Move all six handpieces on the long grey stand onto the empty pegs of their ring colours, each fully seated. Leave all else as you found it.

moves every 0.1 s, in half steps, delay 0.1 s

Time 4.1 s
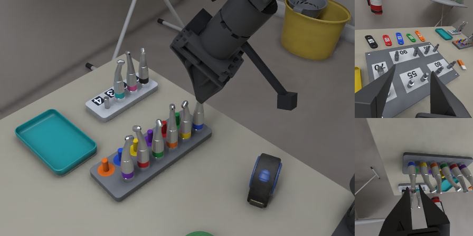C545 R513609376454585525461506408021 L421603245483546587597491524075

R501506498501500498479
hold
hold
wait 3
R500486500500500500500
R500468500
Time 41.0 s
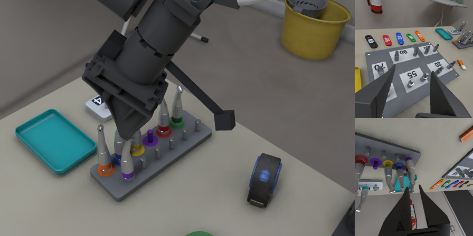C545 R484604349445584500488493401022 L421603245483546587597491524075

R503530497
R501528496
R501522498
hold
hold
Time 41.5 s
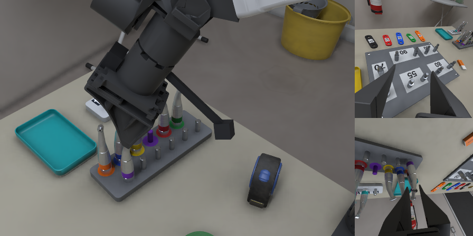C545 R484609349446584500488493401022 L421603245483546587597491524075

hold
R501506498498500499478
hold
hold
hold
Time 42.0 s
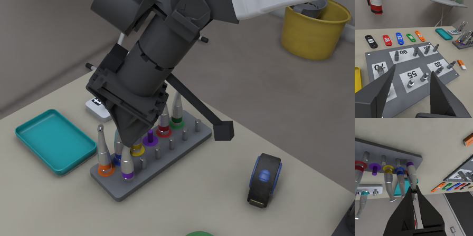C545 R484609349446584500488493401011 L421603245483546587597491524075

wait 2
R499486498500500500500
R499464498499500502500
R498442499
R502430501
R512436509501502502500
R529452524501504502500
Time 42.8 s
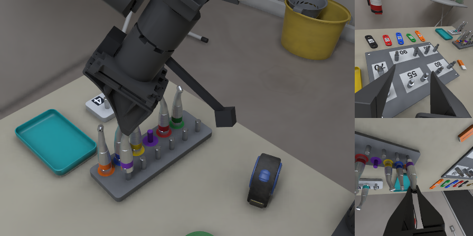C545 R484601349446584500488493401012 L421603245483546587597491524075

R554474547499510502500
R567484567501516502500
R560492573501522502500
R540494570501526502500
R504498565501522502500
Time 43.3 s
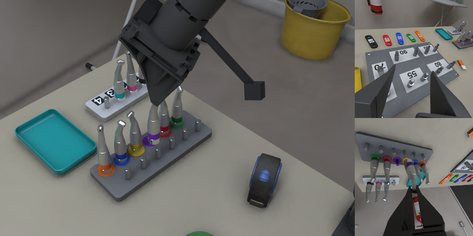C545 R495597361446584507477494403012 L421603245483546587597491524075

R477502558501518502500
R471514542
R479524526500506500500
R491518512
hold
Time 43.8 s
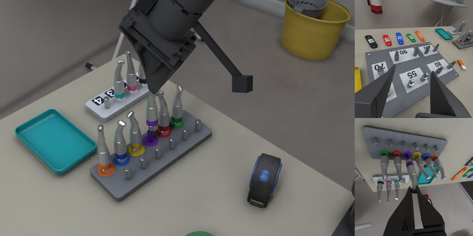C545 R493601370448584512468494406012 L421603245483546587597491524075

hold
hold
R497504503499502502500
R496506501
R494510500497500503500
R495512503
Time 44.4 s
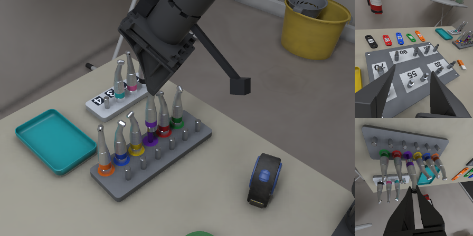C545 R493602370447584512468493406012 L421603245483546587597491524075

R494512500
R496512501
R496514501
R496516499
R498516499
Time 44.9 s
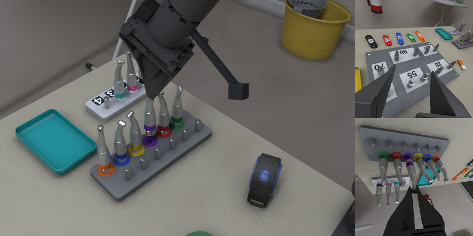C545 R492604370447584512468493406012 L421603245483546587597491524075

R496514499
R496516501
R496514501
R496514499
R496514499
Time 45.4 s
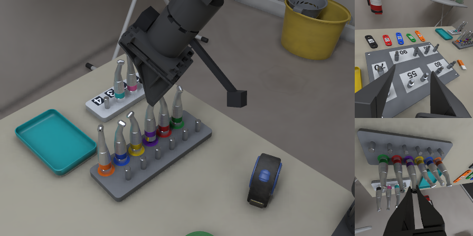C545 R492608370447584511468492406012 L421603245483546587597491524075

R496514501
R496510501
hold
hold
R496506499499500502510
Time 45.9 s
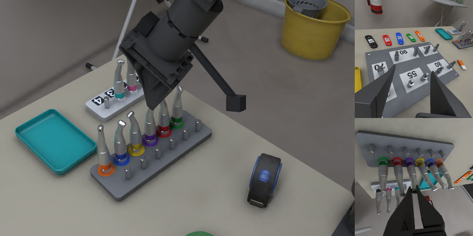C545 R492609370447584511468492406012 L421603245483546587597491524075

R496506499500500500508
hold
hold
R498492499499500502500
R496474501501500502500
R496450499501500504500
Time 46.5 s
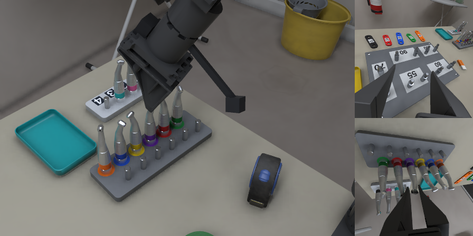C545 R492610370447584512468492406020 L421603245483546587597491524075

R502428501503500505500
R511416497
R526412494501498502500
R541422492500498500540
R554442489501500498540
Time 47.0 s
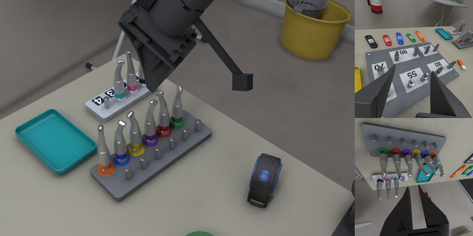C545 R494597369445583512468493405020 L421603245483546587597491524075

R551464488499500498540
R531478492498500499532
hold
hold
hold
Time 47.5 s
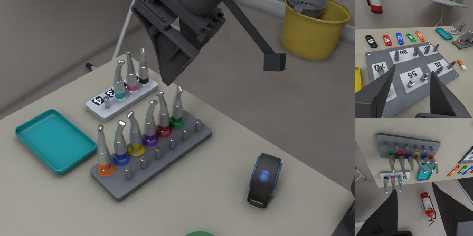C545 R502590368447584511468493406075 L421603245483546587597491524075

hold
hold
hold
hold
hold
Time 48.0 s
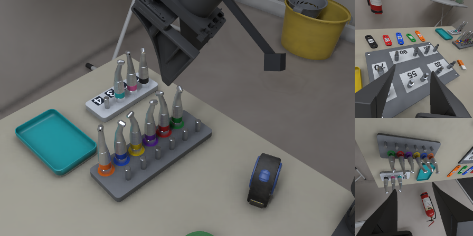C545 R502590368447584511468493406075 L421603245483546587597491524075

hold
hold
hold
hold
hold
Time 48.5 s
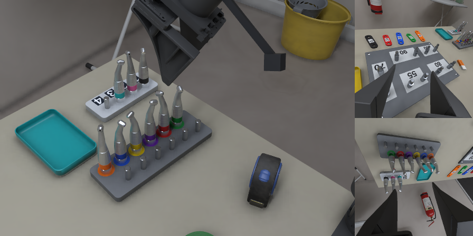C545 R502590368447584511468493406075 L421603245483546587597491524075

done
